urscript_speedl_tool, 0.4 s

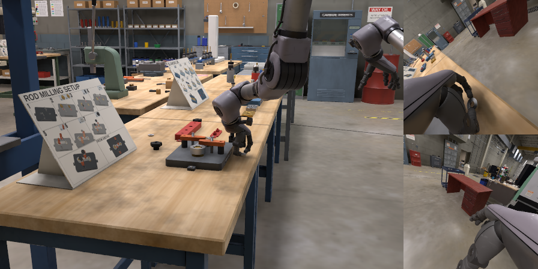R 639 199 1492, -3 94 34, 96 -7 26, 96, tips 15 -12 123, 26 105 124, 5 106 125, -16 106 122, -40 102 103. L 144 431 1373, 0 100 0, -50 0 -87, 11, tips 15 -27 108, 22 -62 109, 5 -44 70, -11 -40 62, -27 -38 56. Base. Camera 440, 0 25 97, 100 0 0

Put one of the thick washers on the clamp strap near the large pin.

speedl(in_tool([0.000, 0.000, 0.000, 0.00, 0.00, 0.00]), a=5) # right
rq_move(0) # right
set_thumb([0.000, 0.000, 0.000]) # right
set_index([0.000, 0.000, 0.000]) # right
set_middle([0.000, 0.000, 0.000]) # right
set_ring([0.000, 0.000, 0.000]) # right
set_little([0.000, 0.000, 0.000]) # right
speedl(in_tool([-0.055, 0.048, -0.157, 0.05, -0.13, -0.20]), a=5) # left
rq_move(255) # left
set_thumb([0.001, 0.003, 0.001]) # left
set_index([0.001, -0.002, 0.004]) # left
set_middle([0.000, 0.000, -0.004]) # left
set_ring([0.000, -0.003, -0.006]) # left
set_little([0.000, -0.001, -0.006]) # left
set_base([0.000, 0.000, 0.000])
